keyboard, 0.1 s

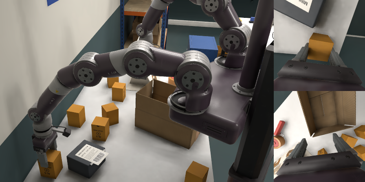R 78 626 1242, 14 99 -10, -59 1 -81, 88. L -329 790 805, 1 100 0, -22 0 -97, 65. Base. Camera 1630, 1 51 86, 100 -3 0

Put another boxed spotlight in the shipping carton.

R> a1 L> d3 r19 w3 e1 x8
